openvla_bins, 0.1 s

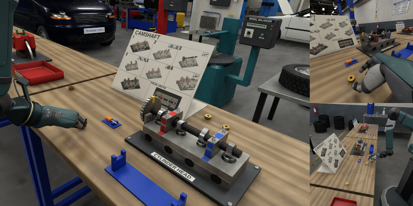R -252 66 694, 0 33 94, 99 10 -4, 21, tips 15 21 124, 16 73 125, 6 43 74. Base. Camera 1279, 7 -89 -45

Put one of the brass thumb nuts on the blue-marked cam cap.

129 128 131 128 127 128 57 128 128 128 128 128 128 128 128 128 128 128 128
